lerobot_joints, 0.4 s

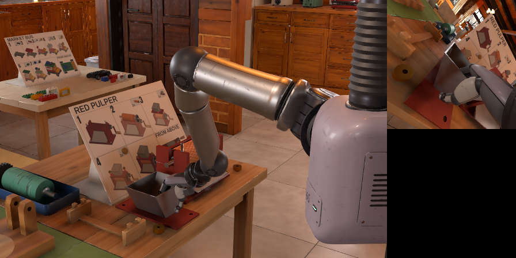R joints 112 24 -38 113 -18 53 36, 358 -488 37, 16 -13 -98, 74 -64 21, 31, tips 13 18 105, 18 61 106, 4 60 106, -10 62 102. Torso joints 766. Base. Camera 351 727 656, -4 -95 -32, -100 4 1
{"j1.pos": 111.6, "j2.pos": 23.6, "j3.pos": -38.5, "j4.pos": 113.3, "j5.pos": -18.3, "j6.pos": 53.3, "j7.pos": 35.7, "grip.pos": 38, "thumb_x.pos": 12.7, "thumb_y.pos": 17.5, "thumb_z.pos": 104.8, "index_x.pos": 17.7, "index_y.pos": 60.9, "index_z.pos": 105.5, "middle_x.pos": 3.5, "middle_y.pos": 60.5, "middle_z.pos": 105.5, "ring_x.pos": -10.3, "ring_y.pos": 61.6, "ring_z.pos": 102.5, "t1.pos": 766.0, "forward.pos": 0.0, "left.pos": 0.0, "turn_left.pos": 0.0}

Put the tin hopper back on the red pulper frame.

{"j1.pos": 108.3, "j2.pos": 24.7, "j3.pos": -36.3, "j4.pos": 111.0, "j5.pos": -16.6, "j6.pos": 53.8, "j7.pos": 34.9, "grip.pos": 7, "thumb_x.pos": 13.3, "thumb_y.pos": 29.9, "thumb_z.pos": 101.9, "index_x.pos": 17.2, "index_y.pos": 51.9, "index_z.pos": 103.6, "middle_x.pos": 3.6, "middle_y.pos": 55.1, "middle_z.pos": 104.1, "ring_x.pos": -10.3, "ring_y.pos": 57.7, "ring_z.pos": 102.5, "t1.pos": 766.0, "forward.pos": 0.0, "left.pos": -0.1, "turn_left.pos": 0.0}
